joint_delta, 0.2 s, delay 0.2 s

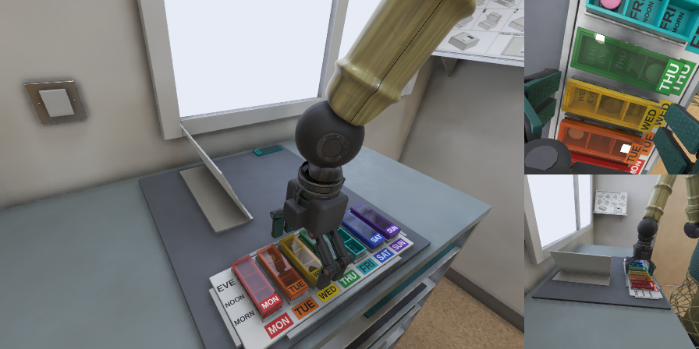R joints 148 -3 18 126 -17 -24 141, 571 -63 41, 1 1 -100, -95 31 0, 112. Torso joints 624. Base. Camera 447 229 398, 52 -67 -53, -77 -64 4

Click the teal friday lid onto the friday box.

R496529489478470468445500 B500500500
